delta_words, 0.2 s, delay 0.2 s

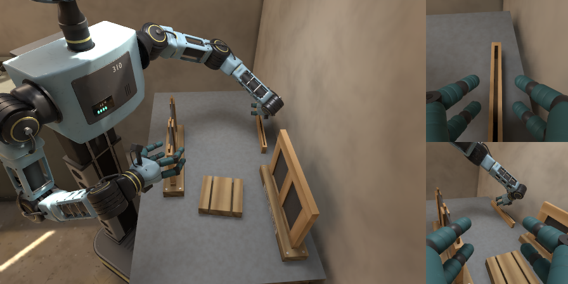R -107 554 497, 51 21 83, 86 -20 -47, 59, tips 19 -38 131, 19 38 131, -19 38 131, -19 -38 131. L 260 790 1000, 0 69 72, 100 1 -1, 40, tips 19 28 131, 19 -28 131, -19 -28 131, -19 28 131. Base. Camera 880, 2 71 70, 100 -3 0

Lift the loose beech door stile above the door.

R right 0 open 1t500500500i500500500m500500500r500500500 L left 1 down 22 away 7 tipright 1 close 15t500494499i500507499m500507499r500492499 B500500500
